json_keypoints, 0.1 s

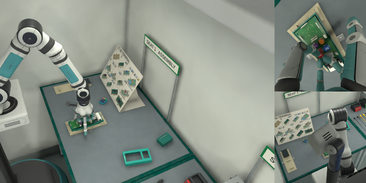R 464 -74 46, 0 4 -100, 100 2 0, 14, tips 0 -15 133, 102 -33 138, 9 13 133, -9 12 132, -106 -34 136. Base. Camera 182 -1125 1182, 40 66 -64, 88 -46 7
{"arm": {"points": [463.9, -78.2, 165.7, 446.6, -74.2, 45.8, 480.7, -73.6, 45.7], "thumb": [0.0, -14.7, 132.7], "index": [101.5, -32.6, 138.2], "middle": [8.5, 12.7, 132.8], "ring": [-8.7, 12.3, 132.4], "little": [-105.9, -34.3, 135.5]}, "base": [0.0, 0.0, 0.000]}

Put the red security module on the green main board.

{"arm": {"points": [463.8, -77.3, 160.9, 448.5, -73.3, 41.0, 478.6, -72.9, 41.0], "thumb": [0.0, -12.7, 130.9], "index": [101.7, -32.5, 138.1], "middle": [7.7, 12.3, 132.4], "ring": [-7.0, 10.2, 130.5], "little": [-106.1, -34.3, 135.4]}, "base": [0.1, 0.0, 0.000]}
